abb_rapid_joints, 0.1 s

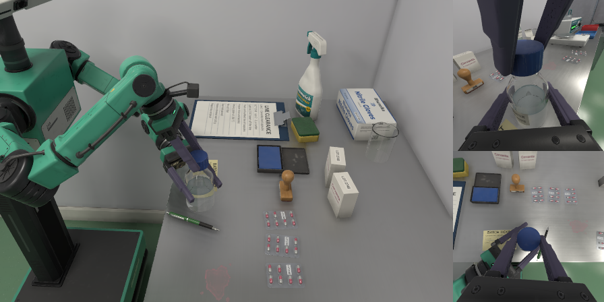R joints 94 51 -59 83 -108 100 29, 550 -235 146, 47 -3 -88, -7 -100 0, 45. L joints 57 -5 -49 71 -144 42 4, 565 -250 62, 61 -72 -34, -76 -65 0, 69. Torso joints 658. Camera 646 -865 676, -4 78 -62, 100 5 0
T_ROB_R: MoveAbsJ [93.5,51.2,-58.9,82.9,-108.4,100.2,29.4], vmax, fine, tool0;
T_ROB_R: g_MoveTo 45.0;
T_ROB_L: MoveAbsJ [56.7,-4.8,-49.0,70.7,-144.0,41.6,3.8], vmax, fine, tool0;
T_ROB_L: g_MoveTo 68.9;
Set_torso [658.4];

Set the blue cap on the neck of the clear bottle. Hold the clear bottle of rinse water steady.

T_ROB_R: MoveAbsJ [93.4,50.2,-59.3,81.1,-108.1,101.1,28.7], vmax, fine, tool0;
T_ROB_R: g_MoveTo 35.6;
T_ROB_L: MoveAbsJ [56.7,-4.7,-49.0,71.1,-144.1,41.7,4.0], vmax, fine, tool0;
T_ROB_L: g_MoveTo 58.7;
